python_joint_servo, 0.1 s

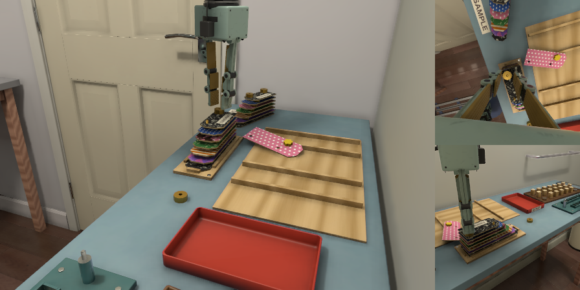R joints -53 36 98 0 46 167, 498 632 1042, 0 0 -100, 92 -40 0, 37. Torso joints 145. Camera 808 -215 1302, -32 86 -41, 94 35 1
arm.servo_j([-0.932, 0.625, 1.711, 0.004, 0.809, 2.907])
arm.gripper.move(0.037)
torso.move(0.145)

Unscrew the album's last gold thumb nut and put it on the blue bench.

arm.servo_j([-0.933, 0.633, 1.719, 0.004, 0.793, 2.908])
